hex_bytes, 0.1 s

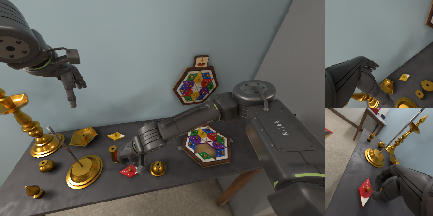R -124 480 242, 1 100 0, -96 1 27, 22, tips 12 22 105, 20 57 106, 6 57 105, -8 34 55, -18 32 50. L -243 212 313, 0 100 0, 22 0 -97, 81, tips 13 10 103, 18 -89 104, 3 -90 105, -11 -90 102, -24 -88 86. Base. Camera 554, 0 65 76, 100 0 0

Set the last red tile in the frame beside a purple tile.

7FD7FF80B800800800BA68008008008008008008008008008008008008008008008058037FE800800800000800800800800800800800800800800800800800800800800800800
